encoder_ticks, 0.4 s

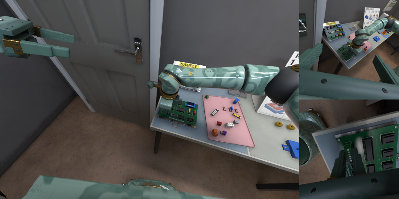R joints 92 18 -102 96 -125 92 -26, 454 -39 48, 0 0 -100, 98 -21 0, 14. L joints 21 79 11 124 -68 65 -41, 418 247 374, 38 -85 -37, -87 -46 16, 110. Torso joints 309. Base. Camera 152 8 515, 61 6 -79, 10 -100 0
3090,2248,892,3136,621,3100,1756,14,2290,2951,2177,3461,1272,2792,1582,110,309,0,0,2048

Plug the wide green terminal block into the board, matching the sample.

3072,2241,884,3119,612,3084,1757,0,2298,2954,2166,3458,1276,2789,1579,110,308,0,0,2048
